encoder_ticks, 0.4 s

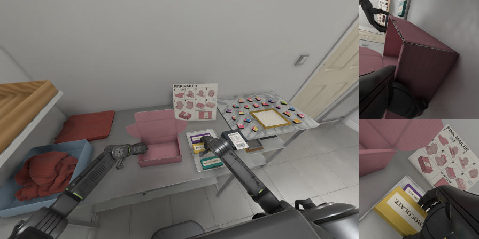R joints -1 28 -15 113 8 -64 26, 483 -241 905, 10 -4 -99, 99 -1 10, 53, tips 13 4 104, 18 70 105, 3 70 105, -11 69 102, -23 67 91. L joints 29 31 -46 80 66 -43 -82, 558 128 860, 53 4 -85, 0 100 5, 4, tips 13 -31 103, 16 -48 104, 4 -49 104, -10 -49 102, -24 -49 92. Torso joints 849. Base. Camera 133 -18 1521, 69 -15 -71, -21 -98 0
2041,2369,1879,3328,2140,1320,2340,53,13,4,104,18,70,105,3,70,105,-11,69,102,-23,67,91,2379,2402,1522,2955,2794,1564,1113,4,13,-31,103,16,-48,104,4,-49,104,-10,-49,102,-24,-49,92,849,0,0,2048

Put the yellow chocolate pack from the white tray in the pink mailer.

2112,2281,1769,3390,2051,1222,2333,38,12,28,101,18,59,104,4,63,104,-11,65,101,-23,67,91,2378,2401,1523,2952,2798,1567,1109,0,16,-58,90,16,-36,99,4,-45,103,-10,-44,100,-24,-47,92,848,0,0,2048
